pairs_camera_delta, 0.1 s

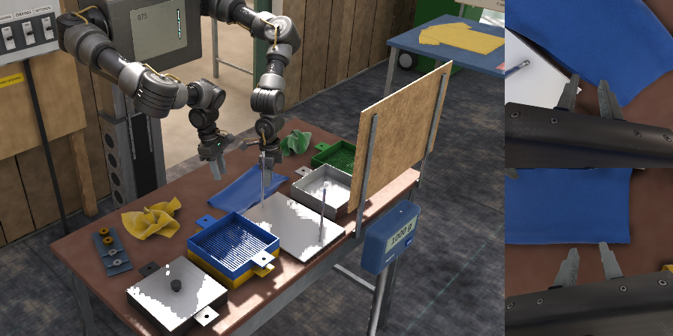R -105 18 1738, 22 88 42, -40 47 -79, 32. L 52 38 1754, -1 83 55, 19 -54 82, 30. Base. Camera 1049, 1 -83 -55

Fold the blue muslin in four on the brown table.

R: position x=+8 y=-2 z=+8 rotation rx=+0.7 ry=+2.9 rz=+0.2 | L: position x=-1 y=+1 z=-1 rotation rx=-0.1 ry=+7.5 rz=+5.0 | base forward=+0 left=+0 turn_left=+0.0
